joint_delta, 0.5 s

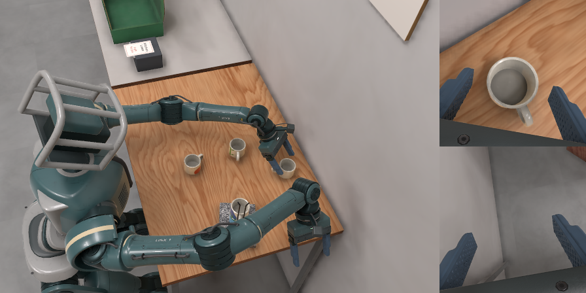R joints 117 28 -128 59 -88 95 109, 594 -384 151, 1 -56 -83, -100 -3 1, 86. L joints 77 4 -57 45 -112 65 -16, 696 -12 62, 41 -47 -78, -75 -66 0, 85. Torso joints 253. Base. Camera 125 -753 1317, 24 55 -80, 94 -32 6

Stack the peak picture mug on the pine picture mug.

L491463497426505462459462
